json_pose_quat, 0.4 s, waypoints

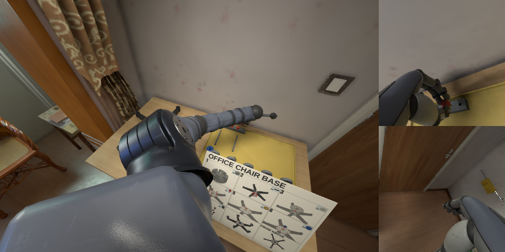R 464 -312 497, 0 0 -100, 100 0 0, 96, tips 15 -12 123, 21 106 124, 4 106 125, -13 107 122, -28 104 102. L 589 536 85, 0 0 -100, -46 -89 0, 7, tips 15 -34 124, 24 -57 125, 6 -56 125, -10 -40 61, -21 -40 55. Base. Head 72 48. Camera 76 74 736, 21 64 -74, 95 -32 0
{"right": {"position": [0.464, -0.312, 0.497], "rotation": [0.001, -0.707, -0.707, 0.000], "gripper": 0.096, "thumb": [0.015, -0.012, 0.123], "index": [0.021, 0.106, 0.124], "middle": [0.004, 0.106, 0.125], "ring": [-0.013, 0.107, 0.122], "little": [-0.028, 0.104, 0.102]}, "left": {"position": [0.589, 0.536, 0.085], "rotation": [0.002, -0.972, 0.236, 0.001], "gripper": 0.007, "thumb": [0.015, -0.034, 0.124], "index": [0.024, -0.057, 0.125], "middle": [0.006, -0.056, 0.125], "ring": [-0.010, -0.040, 0.061], "little": [-0.021, -0.040, 0.055]}, "base": [0.000, 0.000, 0.000], "head": [1.250, 0.838]}

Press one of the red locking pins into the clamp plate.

{"right": {"position": [0.463, -0.312, 0.498], "rotation": [0.000, -0.707, -0.707, 0.000]}, "left": {"position": [0.488, 0.565, 0.114], "rotation": [-0.001, -0.989, 0.150, -0.001], "gripper": 0.000, "thumb": [0.016, -0.049, 0.119], "index": [0.022, -0.049, 0.122], "middle": [0.006, -0.049, 0.122], "ring": [-0.010, -0.041, 0.058], "little": [-0.021, -0.040, 0.053]}}
